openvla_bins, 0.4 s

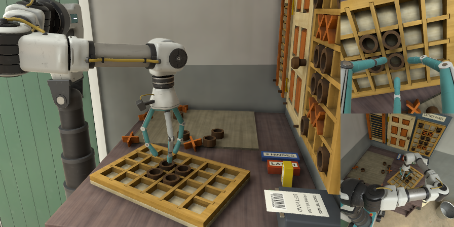R -10 118 876, 4 94 33, -23 -31 92, 54, tips 0 -33 199, 29 17 199, -29 17 199. Base. Camera 458, -4 -95 -32

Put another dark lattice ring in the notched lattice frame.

134 92 184 128 123 126 84 128 128 129 129 128 129 127 128 129 128 128 128
